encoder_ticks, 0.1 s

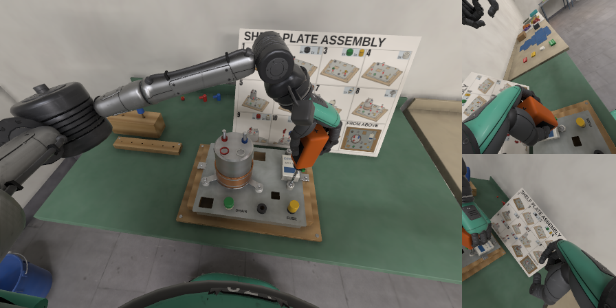R joints 49 68 -5 114 83 -99 11, 427 -331 412, 0 0 -100, 94 34 0, 10, tips 18 29 107, 17 65 108, 6 44 74, -10 40 66, -22 39 59. L joints 76 21 -73 103 78 -66 2, 396 -115 230, -5 -2 -100, -24 97 -1, 37, tips 16 -19 124, 21 -71 125, 5 -71 125, -12 -66 121, -28 -88 110. Torso joints 308. Base. Head 8 48. Camera 104 11 558, 61 9 -78, 14 -99 -1
2610,2819,1993,3346,2995,923,2172,10,18,29,107,17,65,108,6,44,74,-10,40,66,-22,39,59,2910,2292,1220,3224,2930,1299,2073,37,16,-19,124,21,-71,125,5,-71,125,-12,-66,121,-28,-88,110,308,0,0,2048,2141,2595

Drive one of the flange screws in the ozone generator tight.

2611,2818,1992,3344,2994,922,2170,11,18,29,107,17,65,108,6,44,74,-10,40,66,-21,40,59,2906,2291,1216,3221,2929,1300,2070,22,16,-43,119,21,-59,122,5,-66,124,-12,-63,120,-28,-89,110,308,0,0,2048,2141,2595
